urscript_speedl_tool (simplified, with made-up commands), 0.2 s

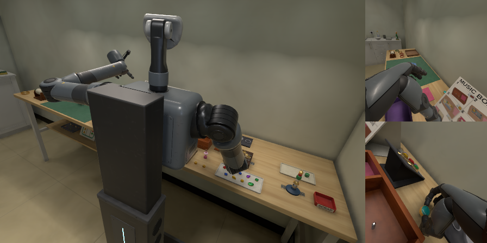R 269 653 1097, -4 100 3, 8 -2 100, 12, tips 17 26 108, 25 64 109, 6 44 70, -13 40 62. L -356 312 1240, 41 75 52, 79 0 -61, 96, tips 17 13 122, 29 -106 123, 6 -107 125, -18 -107 121. Base. Camera 670, 3 45 89, 100 -7 0

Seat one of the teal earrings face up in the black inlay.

right: speedl(in_tool([-0.031, -0.037, -0.182, 0.00, 0.00, 0.00]), a=5)
right: rq_move(255)
right: set_thumb([0.000, 0.000, 0.000])
right: set_index([0.000, 0.000, 0.000])
right: set_middle([0.000, 0.000, -0.008])
right: set_ring([0.000, 0.000, -0.009])
left: speedl(in_tool([0.000, 0.000, 0.000, 0.00, 0.00, 0.00]), a=5)
left: rq_move(0)
left: set_thumb([0.000, 0.000, 0.000])
left: set_index([0.000, 0.000, 0.000])
left: set_middle([0.000, 0.000, 0.000])
left: set_ring([0.000, 0.000, 0.000])
set_base([0.000, 0.000, 0.00])
